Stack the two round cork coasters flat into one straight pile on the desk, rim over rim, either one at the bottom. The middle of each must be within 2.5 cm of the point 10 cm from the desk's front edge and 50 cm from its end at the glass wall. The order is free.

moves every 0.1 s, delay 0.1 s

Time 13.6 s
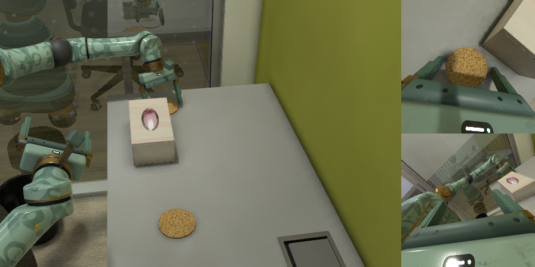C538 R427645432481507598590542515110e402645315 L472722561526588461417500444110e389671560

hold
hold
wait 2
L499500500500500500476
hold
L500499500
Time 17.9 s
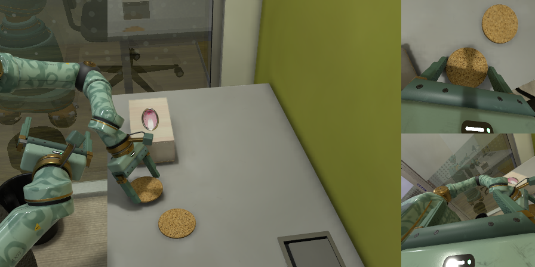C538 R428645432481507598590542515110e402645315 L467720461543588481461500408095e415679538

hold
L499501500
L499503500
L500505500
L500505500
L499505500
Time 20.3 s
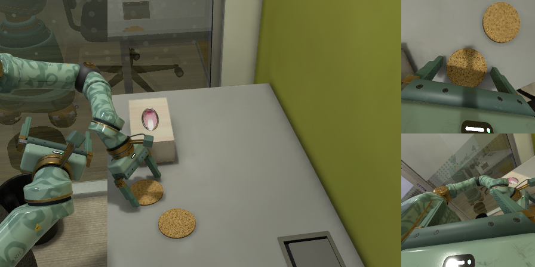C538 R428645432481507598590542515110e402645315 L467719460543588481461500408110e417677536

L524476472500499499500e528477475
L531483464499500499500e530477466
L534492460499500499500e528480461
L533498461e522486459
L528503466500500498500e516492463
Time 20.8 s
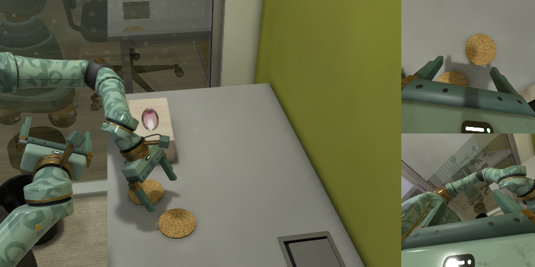C538 R428645432481507598590542515110e402645315 L482711444544588481461500408110e431667519

L523506473e511494471
L515507483e506498481
L509505490499500499500e503501489
hold
L500502499
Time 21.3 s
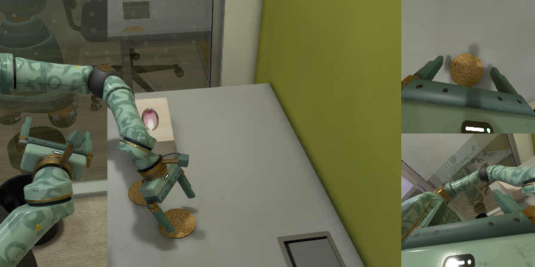C538 R428645432481507598590542515110e402645315 L491714434546587481461500408110e435665509

hold
hold
L496503501
L493507502
L494512502
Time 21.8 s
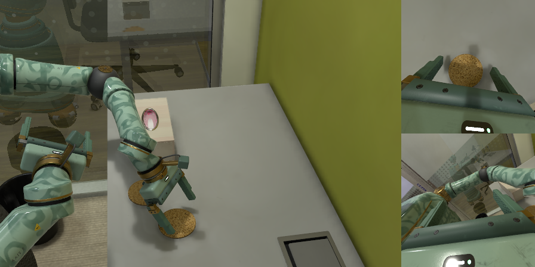C538 R428645432481507598590542515110e402645315 L490715434546587481461500408110e434666510

L496514501
L497514500
L498511500
L500507500
L500504500
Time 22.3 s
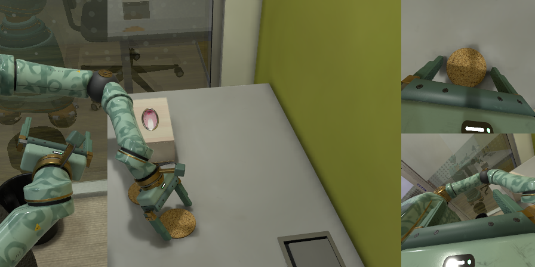C538 R428645432481507598590542515110e402645315 L489722434546587481461500408110e433670510

hold
hold
L499500500500500500478
hold
hold
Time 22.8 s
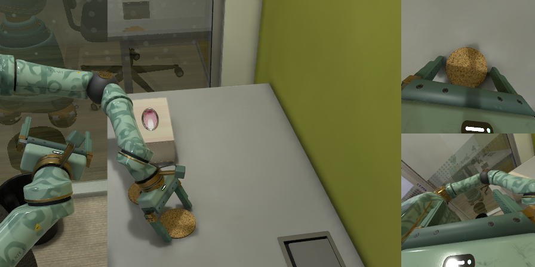C538 R428645432481507598590542515110e402645315 L489723434546587480461500408095e433670510

hold
L500499501
L500494501500500500492
L498488503
L492481510
L484477518
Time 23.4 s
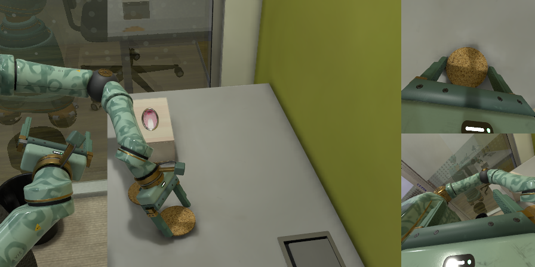C538 R428645432481507598590542515110e402645315 L488719436546587480461500408095e433668513

L476481529
L470491536
L467501540
L468507538
L473511532
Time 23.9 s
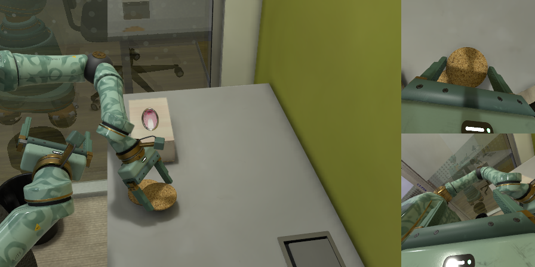C538 R428645432481507598590542515110e402645315 L473715453547586480461500408095e424666533

L479512525
L486511517
L491508510
L496504504
hold
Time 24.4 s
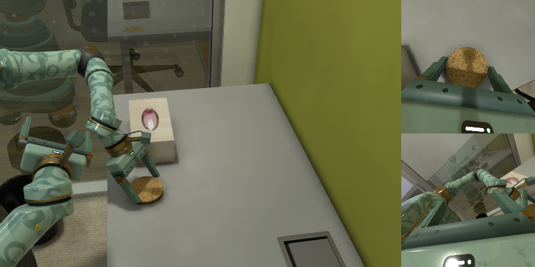C538 R428645432481507598590542515110e402645315 L467720461546586481461500408095e418667540

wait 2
L499500500
L499501501
L499503501
L500504500
L500505500
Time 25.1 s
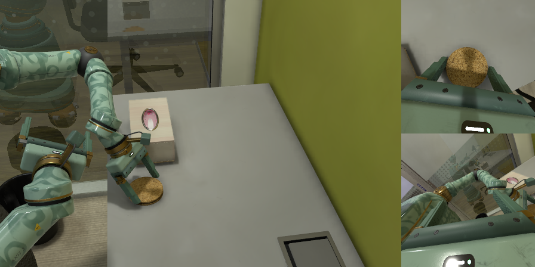C538 R428645432481507598590542515110e402645315 L467721461546587481461500408095e417668540

L499505500
L499499500
hold
hold
hold
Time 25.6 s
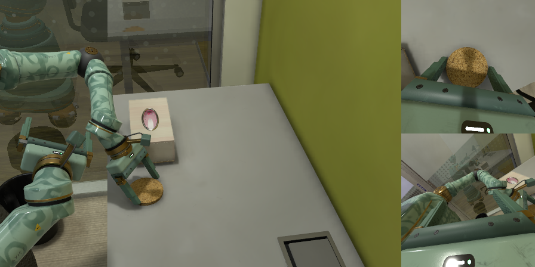C538 R428645432481507598590542515110e402645315 L467721461546587481461500408095e417668540

hold
hold
L500500501500500500515
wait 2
L499499500
L499498500
L499493500
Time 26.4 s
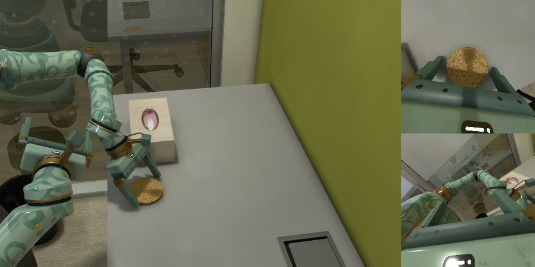C538 R428645432481507598590542515110e402645315 L467721461546587481461500408110e417668540

L499487500
L496476501
L492467503
L487461506
L482461508
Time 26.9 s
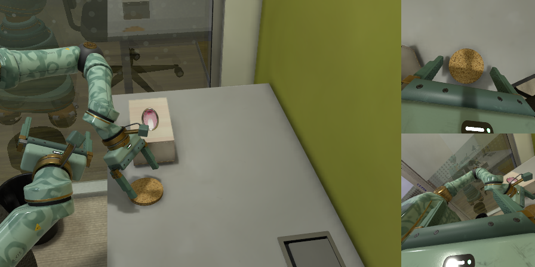C538 R428645432481507598590542515110e402645315 L464710462546586481461500408110e417662543

L480467509
L481476508
L486485506
L491492504
L496496502
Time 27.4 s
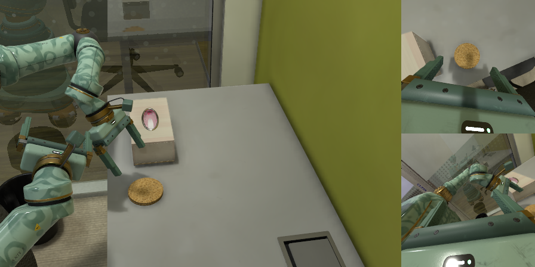C538 R428645432481507598590542515110e402645315 L456697466546586481461500408110e414656547

hold
hold
hold
hold
hold
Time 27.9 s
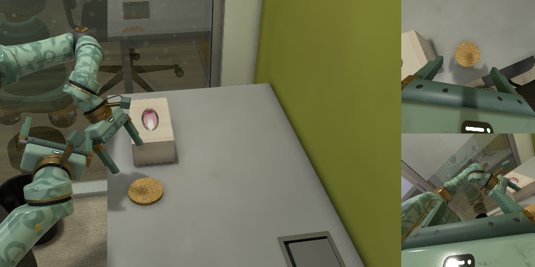C538 R428645432481507598590542515110e402645315 L455696466546587481461500408110e414656547

hold
hold
hold
hold
hold
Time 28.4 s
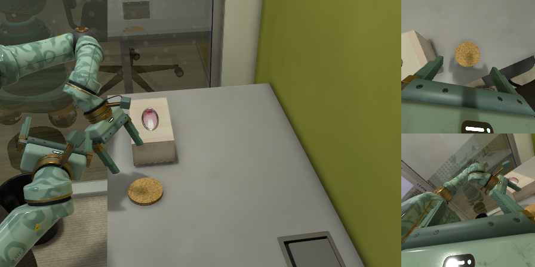C538 R428645432481507598590542515110e402645315 L455696466546587481461500408110e414656547

done
